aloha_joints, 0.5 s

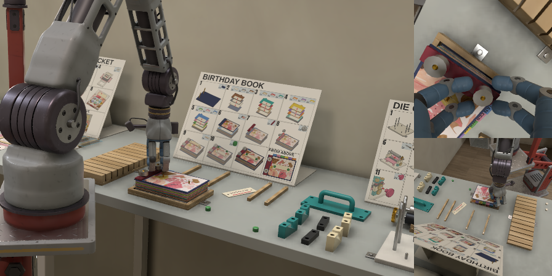R joints -54 32 122 0 25 -34, 555 374 48, 0 0 -100, 3 100 0, 23, tips 18 -20 131, 18 19 131, -18 19 131, -18 -19 131. Torso joints 403. Base. Camera 376 -1099 557, 20 94 -27, 98 -19 6
[-0.945, 0.562, 2.129, 0.000, 0.445, -0.600, 0.18, 0.018, -0.020, 0.131, 0.018, 0.019, 0.131, -0.018, 0.019, 0.131, -0.018, -0.019, 0.131, 0.403, 0.000, 0.000, 0.000]

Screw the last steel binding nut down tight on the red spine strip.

[-0.922, 0.577, 2.098, 0.001, 0.462, -0.745, 0.24, 0.018, -0.023, 0.131, 0.018, 0.023, 0.131, -0.018, 0.023, 0.131, -0.018, -0.023, 0.131, 0.403, 0.000, 0.000, 0.000]
